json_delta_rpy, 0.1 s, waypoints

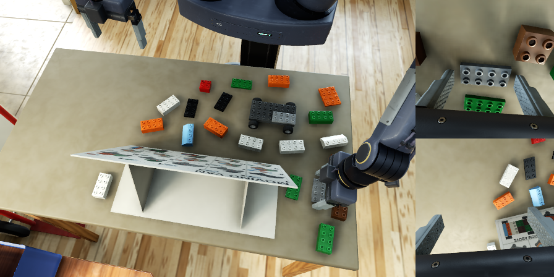R 426 -236 270, 0 0 -100, 0 100 0, 110. L 542 311 18, 2 -25 -97, 100 9 0, 78. Base. Camera 853 164 773, -42 -20 -88, -34 94 -5

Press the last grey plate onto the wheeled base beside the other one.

{"right": {"position": {"x": 0.1, "y": -0.2, "z": -0.1}, "rotation": {"roll": 0.0, "pitch": -0.1, "yaw": 0.0}}, "left": {"position": {"x": -0.4, "y": 0.3, "z": -0.2}, "rotation": {"roll": -0.2, "pitch": -0.3, "yaw": -0.4}, "grip": 0.73}}
